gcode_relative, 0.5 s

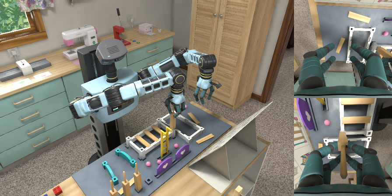R 440 125 172, -1 0 -100, -100 3 1, 15, tips 19 -16 130, 19 15 130, -19 6 130, -19 -3 131. L 485 297 201, 0 0 -100, 3 -100 0, 39, tips 19 28 131, 19 -27 131, -19 -27 131, -19 27 131. Base. Camera 1069 -591 923, -63 53 -57, 66 75 -4

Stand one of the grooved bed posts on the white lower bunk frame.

T1 G91 G1 X0.0 Y-0.5 Z-6.2 A0.0 B0.0 C0.0 S0.1
